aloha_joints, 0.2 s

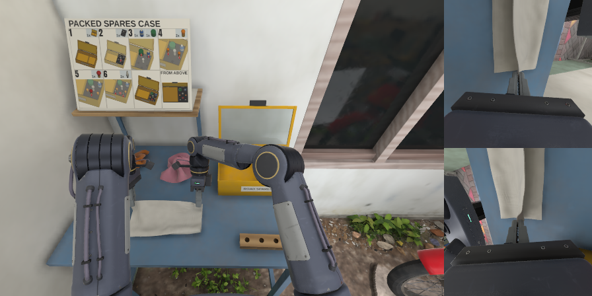R joints -23 69 15 57 -12 87 -48, 453 89 67, -47 4 -88, 88 0 -47, 2. L joints -9 52 -43 73 6 83 -113, 455 344 66, -47 -5 -88, -88 1 47, 2. Torso joints 475. Base. Head 0 41. Camera 58 1 696, 75 0 -66, 0 -100 0
[-0.151, 0.908, -0.744, 1.283, 0.108, 1.455, -1.974, 0.02, -0.393, 1.209, 0.255, 1.002, -0.216, 1.522, -0.841, 0.02, 0.475, 0.000, 0.000, 0.000, 0.001, 0.722]

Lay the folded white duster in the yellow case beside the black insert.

[-0.102, 1.019, -0.744, 1.161, 0.138, 1.527, -1.978, 0.00, -0.376, 1.315, 0.253, 0.865, -0.206, 1.600, -0.877, 0.00, 0.476, 0.000, 0.000, 0.000, 0.001, 0.722]
